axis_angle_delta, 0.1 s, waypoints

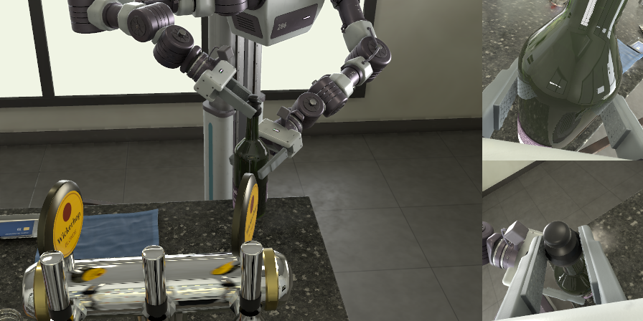R 399 -433 272, 75 40 -54, 47 -88 1, 35. L 392 -451 132, 7 -96 -27, -100 -7 0, 76. Camera 1294 -1376 938, -60 60 -52, 70 71 2

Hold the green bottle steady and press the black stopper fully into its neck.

right position: -0.1 -0.2 -2.1; rotation: -0.24 0.97 -0.07 3.1; gripper: 2.6
left position: 0.0 -0.1 0.0; rotation: -0.89 -0.32 -0.33 0.4; gripper: 6.6
